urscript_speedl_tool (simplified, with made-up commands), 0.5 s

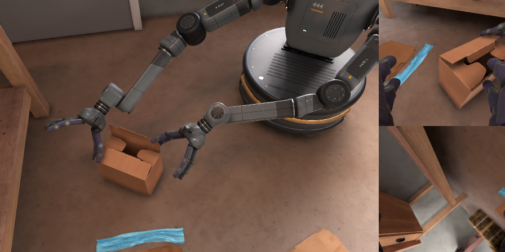R -461 1016 602, -54 29 -79, 61 78 -14, 151, tips 22 -114 156, 22 115 159, -22 115 159, -22 -115 159. L -80 1037 567, -75 47 -47, -53 0 85, 151, tips 22 88 176, 22 -88 176, -22 -88 176, -22 88 176. Camera 1279, 0 82 57, 100 0 0

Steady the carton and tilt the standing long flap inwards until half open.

right: speedl(in_tool([0.005, 0.002, -0.001, 0.01, 0.00, 0.04]), a=5)
right: rq_move(0)
right: set_thumb([0.000, 0.000, 0.000])
right: set_index([0.000, 0.000, 0.000])
right: set_middle([0.000, 0.003, -0.003])
right: set_ring([0.000, 0.000, 0.000])
left: speedl(in_tool([-0.013, -0.024, 0.044, 0.00, 0.00, 0.00]), a=5)
left: rq_move(0)
left: set_thumb([0.000, 0.000, 0.000])
left: set_index([0.000, 0.000, 0.000])
left: set_middle([0.000, 0.000, 0.000])
left: set_ring([0.000, 0.000, 0.000])
